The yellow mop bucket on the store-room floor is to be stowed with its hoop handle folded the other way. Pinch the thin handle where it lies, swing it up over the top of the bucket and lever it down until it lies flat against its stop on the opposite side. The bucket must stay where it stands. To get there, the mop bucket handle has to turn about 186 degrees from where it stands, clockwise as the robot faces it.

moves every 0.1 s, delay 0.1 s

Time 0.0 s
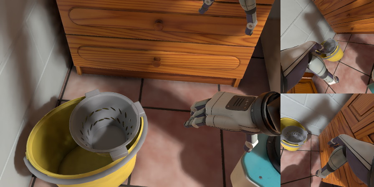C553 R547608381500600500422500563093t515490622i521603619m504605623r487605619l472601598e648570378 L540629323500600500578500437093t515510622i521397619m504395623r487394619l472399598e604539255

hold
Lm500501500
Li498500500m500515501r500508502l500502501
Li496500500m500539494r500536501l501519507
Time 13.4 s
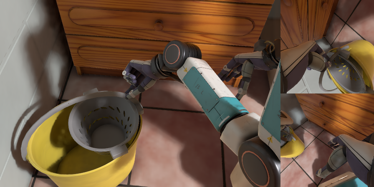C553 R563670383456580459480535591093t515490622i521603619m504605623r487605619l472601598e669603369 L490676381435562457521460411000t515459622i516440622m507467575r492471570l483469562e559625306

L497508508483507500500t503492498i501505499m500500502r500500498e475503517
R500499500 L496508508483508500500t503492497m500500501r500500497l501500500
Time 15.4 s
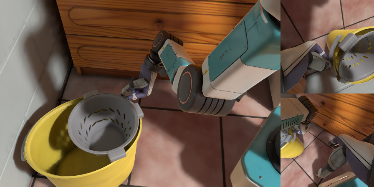C553 R563670383456580459480535591093t515490622i521603619m504605623r487605619l472601598e669603369 L485697393409529470469405504000t517458622i516440622m507467576r491470571l482469563e533622342

L500503500495504497500t500501500i500499500m501500500l500500499
L500502500498502498500m501500500
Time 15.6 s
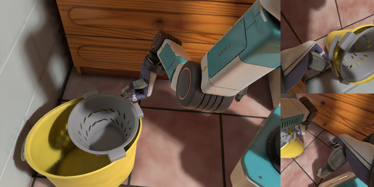C553 R563670383456580459480535591093t515490622i521603619m504605623r487605619l472601598e669603369 L485698393409530472466407511000t517459622i516440622m507467576r492470571l482469563e533622344

Lt500500499m499500500
Lt500500499i500498500m499500500l500500501
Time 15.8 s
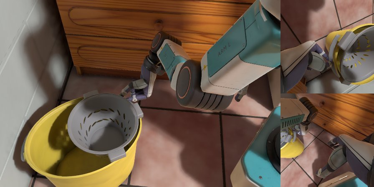C553 R563670383456580459480535591093t515490622i521603619m504605623r487605619l472601598e669603369 L485698394409531472465407512000t517461622i516439622m507467576r491470570l482469562e533622345

L500500500500500500500t499501499i499497500
Lt499506500i499494501m500500503r500500502l501500502
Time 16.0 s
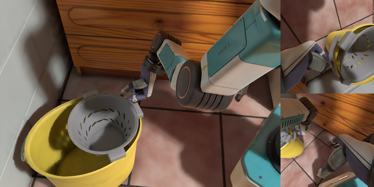C553 R563670383456580459480535591093t515490622i521603619m504605623r487605619l472601598e669603369 L485698394409531472465407512000t517461622i516438622m506467576r491470570l482469562e533622345

Lt498510500m500500505r500499503l501499502
L501500501t498508500i500498500m500499506r500499503l500499502
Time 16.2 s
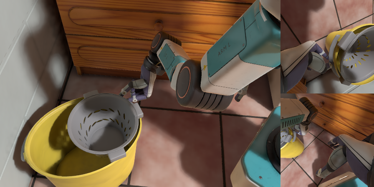C553 R563670383456580459480535591093t515490622i521603619m504605623r487605619l472601598e669603369 L485698393409531472465407512000t517465622i515435623m506467577r492470572l482469563e533622345

L503500503t499503500i500501500m500499505r500499503l500499502
L505499506t500504500i500497500m500499503r500499503l500499503
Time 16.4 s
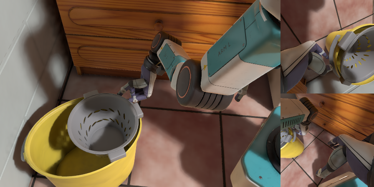C553 R563670383456580459480535591093t515490622i521603619m504605623r487605619l472601598e669603369 L485698394409531472465407512005t515470622i515434623m506466581r492469573l482468565e533622345

L507498507t500506500i500493500m500499503r500499504l500499505
L509496509t500509500i500491500m500499503
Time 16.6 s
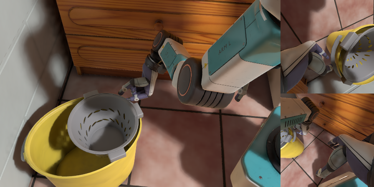C553 R563670383456580459480535591093t515490622i521603619m504605623r487605619l472601598e669603369 L487698395409531472465407512007t515472622i515433623m506466583r492469576l482468566e533621346

L510490510m500499503l500500503
L508476509m500499502
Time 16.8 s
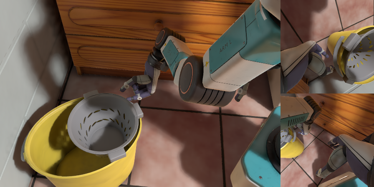C553 R563670383456580459480535591093t515490622i521603619m504605623r487605619l472601598e669603369 L489697397409531472465407512016t515477622i515427623m506465585r492468578l482467569e534621348

L506463506t500502500m500499501
L504453503
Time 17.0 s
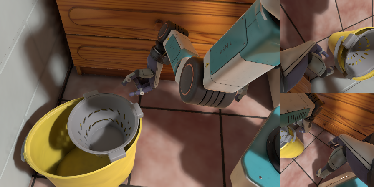C553 R563670383456580459480535591093t515490622i521603619m504605623r487605619l472601598e669603369 L490691399409531473465407512019t515479622i515425623m506464587r492468578l482468570e535622347

L502456501
L501474500
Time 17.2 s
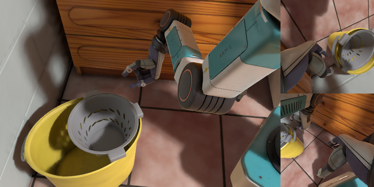C553 R563670383456580459480535591093t515490622i521603619m504605623r487605619l472601598e669603369 L491680400409531473465407512020t515480622i515425623m506464587r492468578l482468570e533622344

hold
L500499500
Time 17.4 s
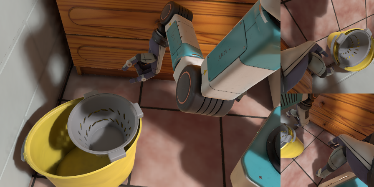C553 R563670383456580459480535591093t515490622i521603619m504605623r487605619l472601598e669603369 L492676400409531473465407512020t515480622i515425623m506464587r492468578l482468570e532622342

hold
R500499500
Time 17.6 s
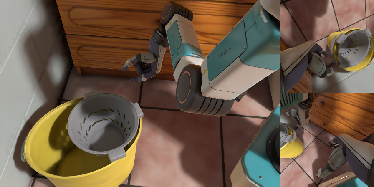C553 R563670383456580459480535591093t515490622i521603619m504605623r487605619l472601598e669603368 L491677400409531472465407512020t515480622i515425623m506464587r492468578l482468570e533622342

hold
hold
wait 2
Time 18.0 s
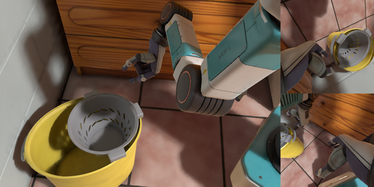C553 R563670383456580459480535591093t515490622i521603619m504605623r487605619l472601598e669603369 L491677400409531472465407512020t515480622i515425623m506464587r492468578l482468570e532622342

hold
hold
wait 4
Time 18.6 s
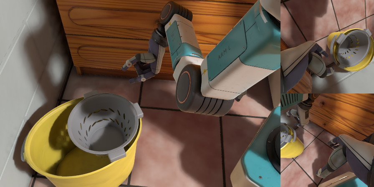C553 R563670383456580459480535591093t515490622i521603619m504605623r487605619l472601598e669603369 L491677400409531472465407512020t515480622i515425623m506464587r492468578l482468570e532622342

hold
hold
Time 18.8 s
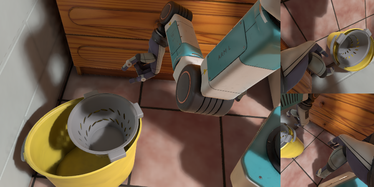C553 R563670383456580459480535591093t515490622i521603619m504605623r487605619l472601598e669603369 L491677400409531472465407512020t515480622i515425623m506464587r492468578l482468570e532622342

hold
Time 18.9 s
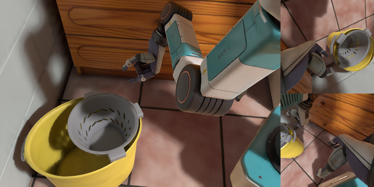C553 R563670383456580459480535591093t515490622i521603619m504605623r487605619l472601598e669603369 L491677400409531472465407512020t515480622i515425623m506464587r492468578l482468570e532622342

hold
hold
hold
hold
hold
hold
hold
L500499500
hold
L501500500
hold
hold
hold
R500500500
hold
hold
hold
hold
hold
hold
hold
L500499500
hold
hold
hold
hold
hold
hold
hold
hold
hold
hold
hold
hold
hold
hold
hold
hold
hold
hold
hold
L500499501
hold
hold
hold
hold
L500500499
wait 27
L500499500
hold
L500499500
L500499501
hold
hold
hold
hold
L500500498
hold
hold
hold
hold
hold
hold
hold
hold
hold
hold
hold
L500500500
hold
hold
hold
L500499500
hold
hold
hold
hold
hold
hold
hold
hold
hold
hold
L501500500
L501500501
hold
hold
L500499500
hold
L500499499
hold
hold
L500500500
done
